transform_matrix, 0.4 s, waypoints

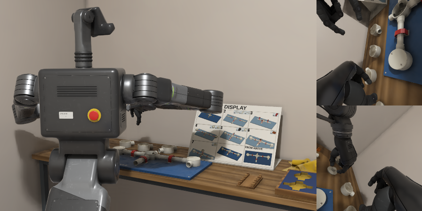R 513 -104 193, 51 16 -85, 69 52 51, 31, tips 15 15 124, 15 78 125, 6 44 74, -10 40 66, -22 39 60. L 557 54 113, 40 18 -90, -40 92 1, 13, tips 15 -27 125, 15 -66 125, 6 -44 74, -10 -40 66, -22 -39 60. Base. Camera -1348 -410 540, 98 10 -15, 10 -100 -1
right matrix: -0.522 0.685 0.508 0.513 0.838 0.522 0.157 -0.104 -0.158 0.507 -0.847 0.193; gripper: 0.031; thumb: 0.015 0.015 0.124; index: 0.015 0.078 0.125; middle: 0.006 0.044 0.074; ring: -0.010 0.040 0.066; little: -0.022 0.039 0.060
left matrix: -0.826 -0.399 0.399 0.557 -0.357 0.917 0.179 0.054 -0.437 0.005 -0.899 0.113; gripper: 0.013; thumb: 0.015 -0.027 0.125; index: 0.015 -0.066 0.125; middle: 0.006 -0.044 0.074; ring: -0.010 -0.040 0.066; little: -0.022 -0.039 0.060
base: 0.000 0.000 0.000

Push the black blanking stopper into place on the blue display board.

right matrix: -0.474 0.804 0.359 0.493 0.877 0.395 0.274 -0.048 0.078 0.445 -0.892 0.160; gripper: 0.023; thumb: 0.015 0.020 0.124; index: 0.015 0.073 0.125; middle: 0.006 0.044 0.075; little: -0.021 0.039 0.059
left matrix: -0.761 -0.609 0.221 0.619 -0.559 0.790 0.253 0.121 -0.329 0.069 -0.942 0.119; index: 0.016 -0.066 0.126; middle: 0.006 -0.044 0.075; little: -0.021 -0.039 0.060
